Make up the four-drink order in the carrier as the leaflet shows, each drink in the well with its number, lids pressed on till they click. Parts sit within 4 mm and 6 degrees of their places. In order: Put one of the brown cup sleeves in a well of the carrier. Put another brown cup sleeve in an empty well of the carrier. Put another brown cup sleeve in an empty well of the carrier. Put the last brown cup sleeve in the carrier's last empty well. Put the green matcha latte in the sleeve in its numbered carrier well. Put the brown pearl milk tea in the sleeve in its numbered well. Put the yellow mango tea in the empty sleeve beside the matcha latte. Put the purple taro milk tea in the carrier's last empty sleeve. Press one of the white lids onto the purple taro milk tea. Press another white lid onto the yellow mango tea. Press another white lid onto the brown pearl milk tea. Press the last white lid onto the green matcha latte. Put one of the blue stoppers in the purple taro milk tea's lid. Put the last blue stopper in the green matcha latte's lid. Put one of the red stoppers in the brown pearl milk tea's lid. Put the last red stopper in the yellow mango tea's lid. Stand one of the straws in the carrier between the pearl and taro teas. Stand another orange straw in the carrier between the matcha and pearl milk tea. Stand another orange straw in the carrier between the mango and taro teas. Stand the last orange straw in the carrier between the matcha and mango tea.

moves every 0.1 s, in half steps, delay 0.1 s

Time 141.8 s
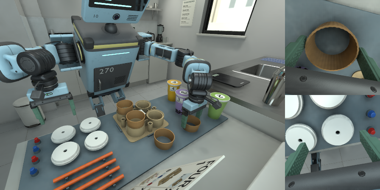C528 R420578347501600500415500447094e343528361 L558604370500600500415500447084e563541446

hold
hold
L500470500
L500436500500500500494
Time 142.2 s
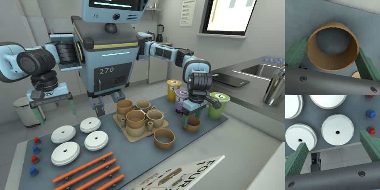C528 R420578347501600500415500447094e343528361 L558603370500600500415500447081e563541446

L500408500
L496400504
L479404514
L458422524e509456513
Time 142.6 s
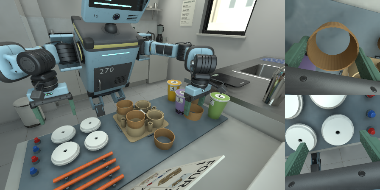C528 R420578347501600500415500447094e343528361 L558583370500600500415500447081e564533446

L433458538
L414492548
L404510553
L402514553
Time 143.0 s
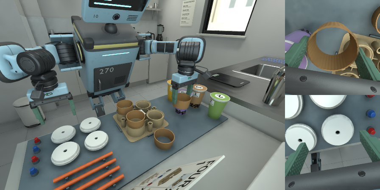C528 R420578347501600500415500447094e343528361 L542576379501600500415500447081e566527450

L404514553500500500500
L404512553
L402512553e495500492
L402514551
